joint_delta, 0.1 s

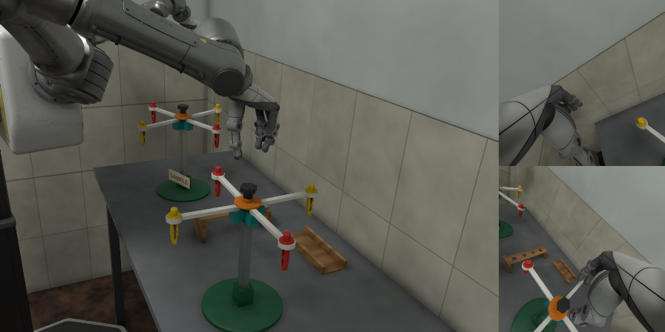R joints 61 146 -88 125 -44 32 143, 321 -515 392, 0 0 -100, 99 15 0, 55, tips 13 15 134, 26 86 135, 7 87 136, -11 43 71. L joints 68 62 -44 118 62 -93 64, 658 231 432, 0 0 -100, -100 0 0, 104, tips 9 10 133, 25 -112 135, 7 -113 135, -11 -113 131. Torso joints 767. Base. Camera -200 -1175 705, 57 72 -39, 80 -60 5

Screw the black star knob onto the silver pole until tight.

R501501502499503504499501t500500500i500500500m500500500r500500500 B500500500
